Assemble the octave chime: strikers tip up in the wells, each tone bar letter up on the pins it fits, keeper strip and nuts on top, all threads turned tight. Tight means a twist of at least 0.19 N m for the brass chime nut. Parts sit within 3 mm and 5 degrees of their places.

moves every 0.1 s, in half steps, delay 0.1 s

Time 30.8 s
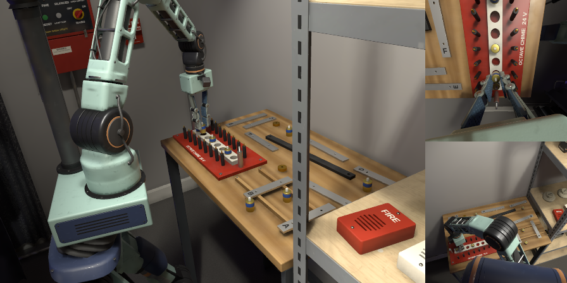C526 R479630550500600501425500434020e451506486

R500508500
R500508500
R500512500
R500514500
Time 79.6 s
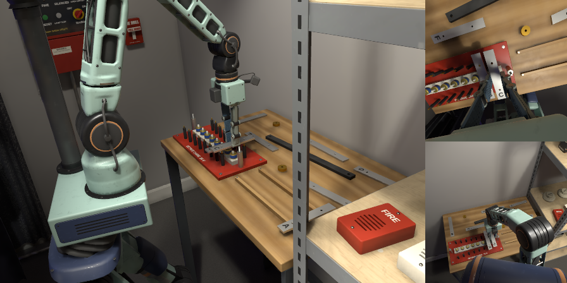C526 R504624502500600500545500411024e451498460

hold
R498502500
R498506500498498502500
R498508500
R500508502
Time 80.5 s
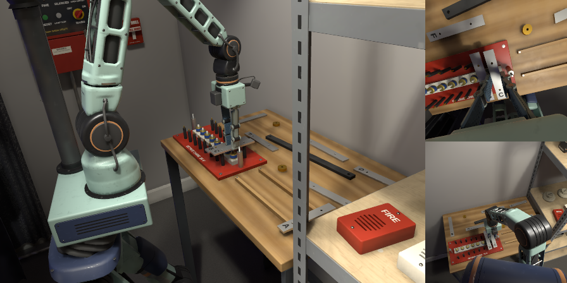C526 R504627502499600499546500411024e453499461

hold
hold
R500500500500500500510
R500500500500500500507
hold
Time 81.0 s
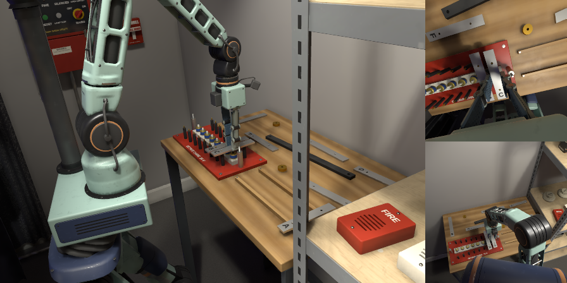C526 R504627502499600499546500411026e453499461

hold
R500488500
R504466502500502500500
R526452505500514500500
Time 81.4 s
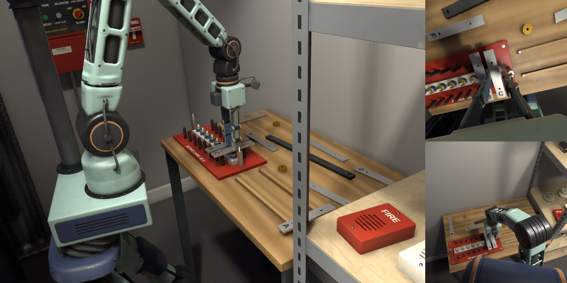C526 R504625502499600499546500411031e452498460

R560450509500532500500
R588462516500548500510
R604480518500562500500
R608494518500568500500
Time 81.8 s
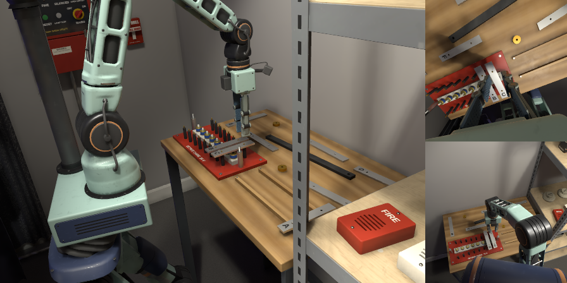C526 R518616505499600500520500402034e459501463

R608500518500570498500
R608500520500570498500
R606500520500568498500
R608502518500568498500
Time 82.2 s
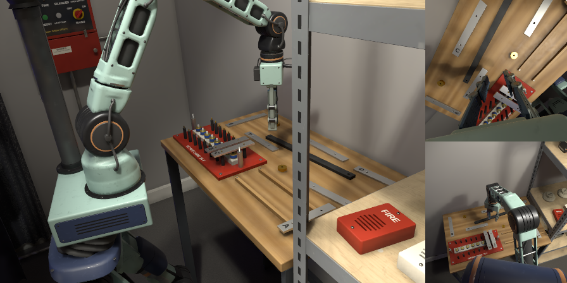C526 R541615509498600500468499405041e474510471

R608504518500570498500
R604512518500568496500
R602526520500568496500
R584548518502556498500
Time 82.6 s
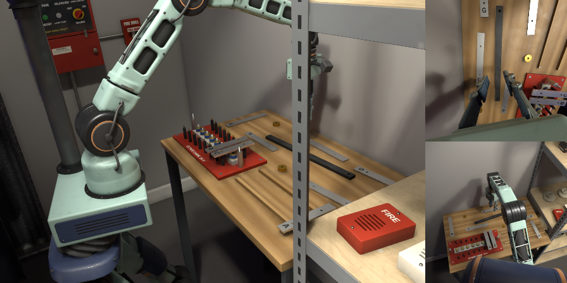C526 R564617513499600499425499434041e490526480

R558572511502536498500
R530576505500518496500
R510560502
R502534502502500498500
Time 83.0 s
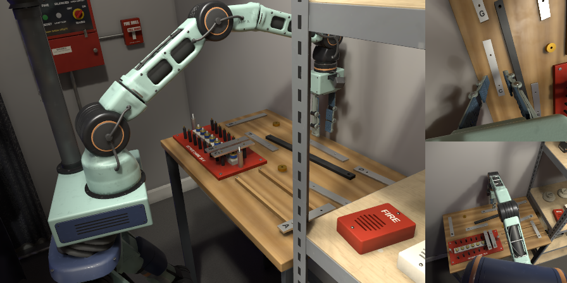C526 R575632515499600500411499454041e497538483

R500514500
hold
hold
hold
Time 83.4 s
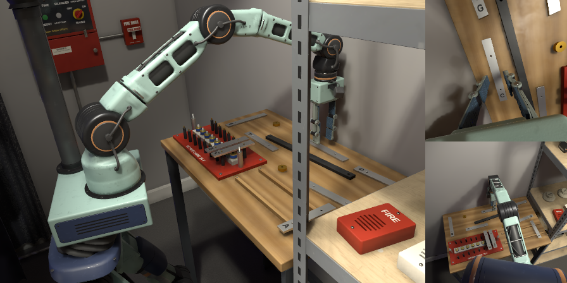C526 R575635515499600500411500454041e498538483

hold
R500516500
R500532500500502500500
R500536500
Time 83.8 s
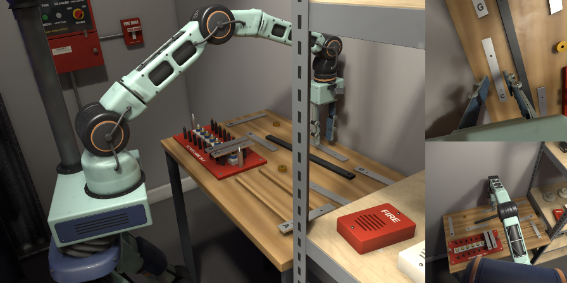C526 R575638515499600500411500454041e498539483

R500526500500500498475
R500514500
R500504500500500500500
hold
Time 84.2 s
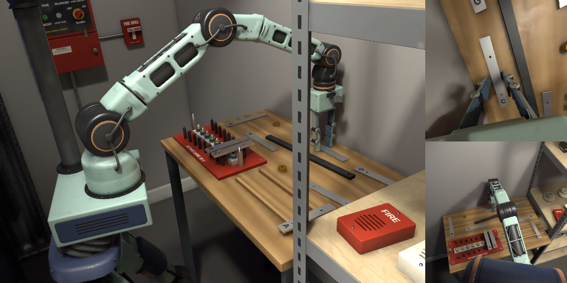C526 R575642515500600500411500454024e499541484

hold
hold
R500496500
R498476500
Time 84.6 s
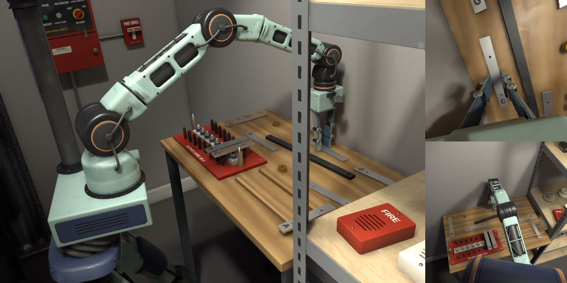C526 R575642515500600500411500455024e499540484

R492450504500496500500
R466434515500486500500
R437432529500474500500
R413448538498462500500
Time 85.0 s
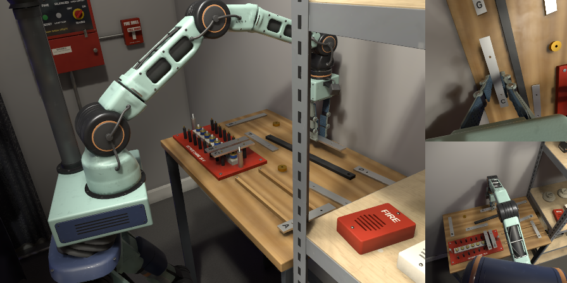C526 R568629518500600501416501445024e492531483

R403470542498454500500
R399486544500450502500
R397490544500450502500
R397492544498450502500
